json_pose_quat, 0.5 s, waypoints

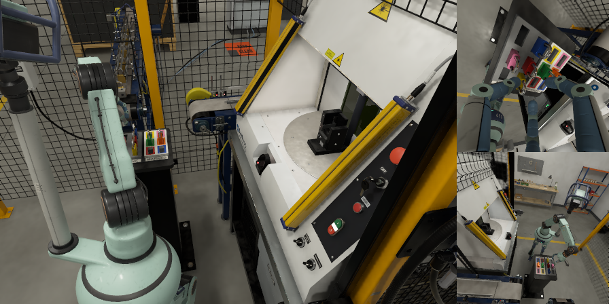R 446 258 158, 14 -34 -93, 37 -85 37, 47, tips 0 -32 147, 28 16 146, -28 16 147. Base. Camera -564 -414 929, 75 14 -64, 20 -98 2
{"arm": {"position": [0.446, 0.258, 0.158], "rotation": [0.185, 0.961, 0.201, 0.037], "gripper": 0.047, "thumb": [0.000, -0.032, 0.147], "index": [0.028, 0.016, 0.146], "middle": [-0.028, 0.016, 0.147]}, "base": [0.000, 0.000, 0.000]}

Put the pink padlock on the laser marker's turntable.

{"arm": {"position": [0.431, 0.294, 0.141], "rotation": [0.211, 0.956, 0.199, 0.044], "thumb": [0.000, -0.031, 0.147], "index": [0.028, 0.015, 0.147]}}
